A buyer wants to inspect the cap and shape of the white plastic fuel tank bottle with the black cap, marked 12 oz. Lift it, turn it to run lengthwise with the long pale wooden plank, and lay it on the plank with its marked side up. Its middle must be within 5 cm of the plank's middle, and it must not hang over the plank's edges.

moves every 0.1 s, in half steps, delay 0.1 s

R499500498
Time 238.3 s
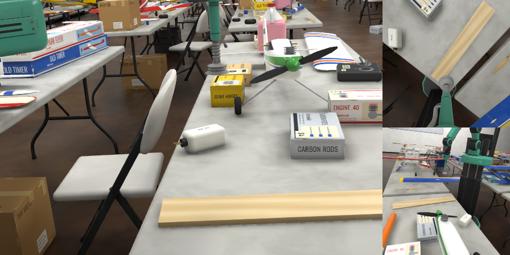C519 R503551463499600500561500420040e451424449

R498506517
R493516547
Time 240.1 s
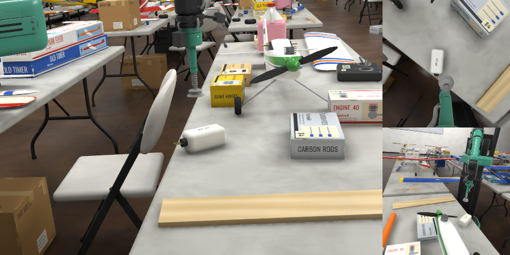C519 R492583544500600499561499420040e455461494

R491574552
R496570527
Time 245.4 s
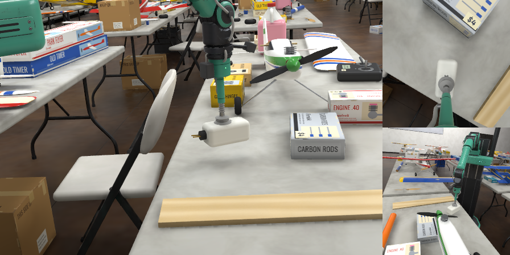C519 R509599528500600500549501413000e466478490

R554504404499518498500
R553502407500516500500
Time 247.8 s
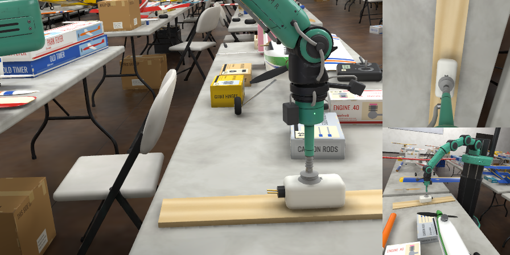C519 R545608461500600500512500401000e486489451

hold
hold
R502506499500500500530
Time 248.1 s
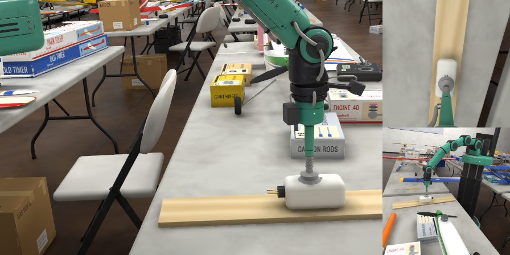C519 R545608461500600500512500401000e486489451

hold
hold
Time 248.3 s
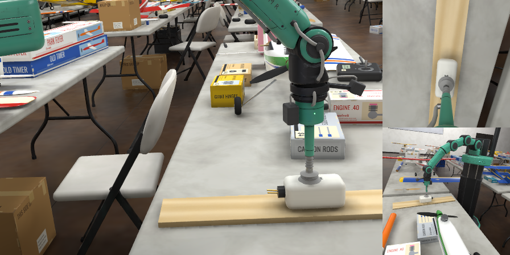C519 R545609461500600500512500401000e486489451

hold
hold
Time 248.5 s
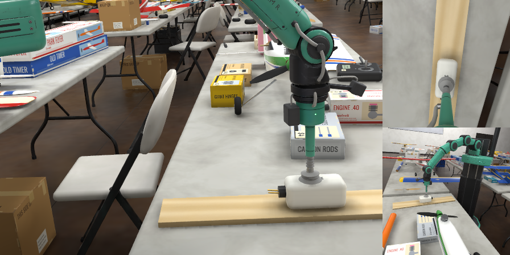C519 R546609461500600500512500401040e486489451

hold
R495484498
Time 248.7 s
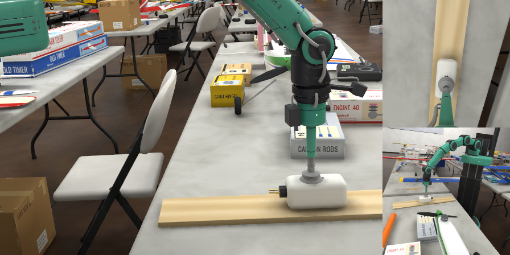C519 R546609461500600500512500401040e486488451

R495456498
R497424499
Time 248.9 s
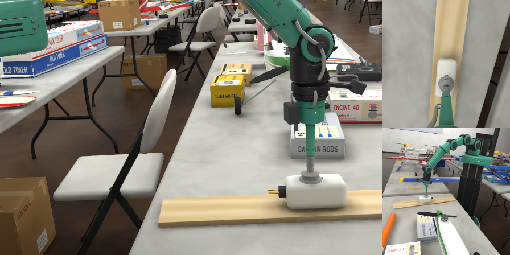C519 R546607461500600500512500401040e486487451

R500400500
R497394499
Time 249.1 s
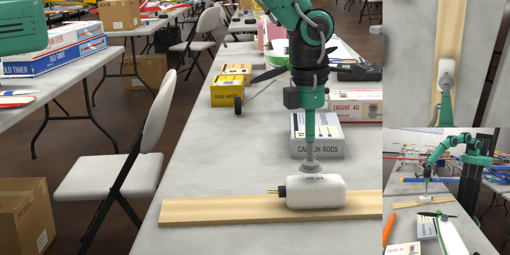C519 R546598461501600500512500401040e486480451

R496404497
R496432497
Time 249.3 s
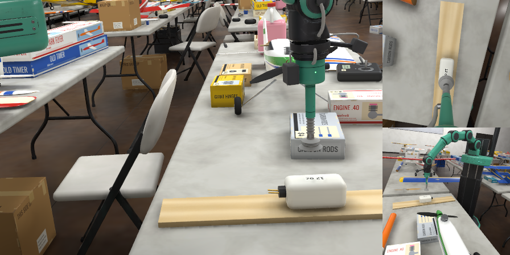C519 R546587461501600500512500401040e484470450

R500468500
hold
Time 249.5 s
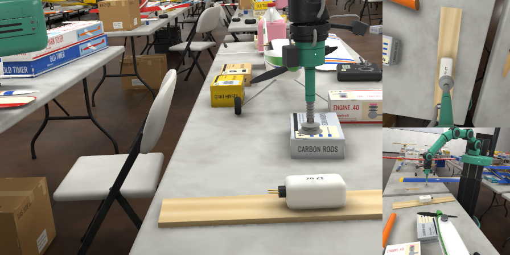C519 R546581461501600500512500401040e483463450

hold
hold
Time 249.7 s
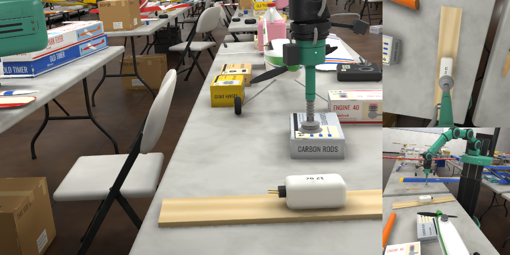C519 R546581461500600500512500401040e483463450

R496498497
hold
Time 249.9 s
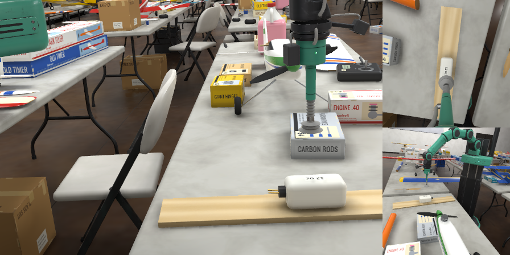C519 R546581461500600500512500401040e483463450

hold
hold
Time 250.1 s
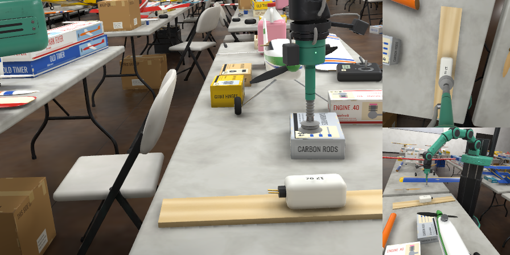C519 R545581461500600500512500401040e483463450

hold
hold
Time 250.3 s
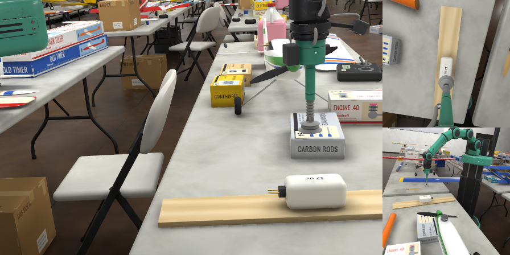C519 R546581461500600500512500401040e483463450

hold
hold
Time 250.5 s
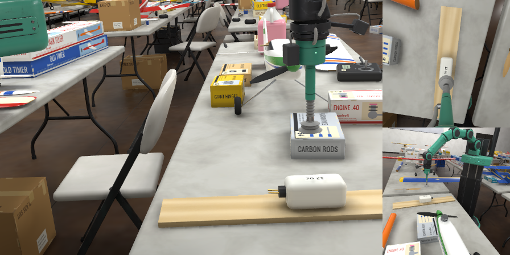C519 R546581461500600500512500401040e483463450

hold
hold
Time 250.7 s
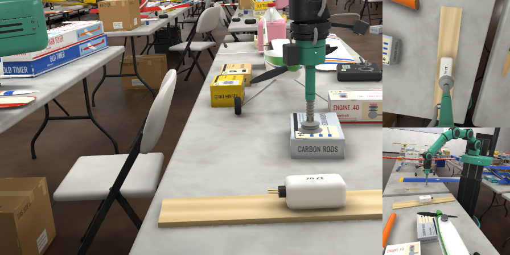C519 R546581461500600500512500401040e483463450

done
